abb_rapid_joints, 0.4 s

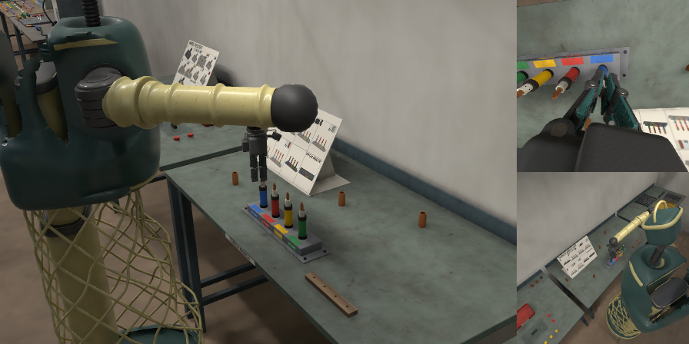R joints 94 34 68 130 79 73 99, 498 -29 156, 0 0 -100, 4 100 0, 8. Torso joints 823. Base. Camera 252 -1682 957, 13 89 -43, 98 -17 -5
MoveAbsJ [93.8,34.2,67.7,130.2,79.4,72.8,99.2], vmax, fine, tool0;
g_MoveTo 8.4;
Set_torso [822.9];
Set_base [0.0,0.0,0.0];

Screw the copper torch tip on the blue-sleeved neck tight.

MoveAbsJ [92.7,33.9,69.0,129.7,79.2,73.7,128.5], vmax, fine, tool0;
g_MoveTo 0.0;
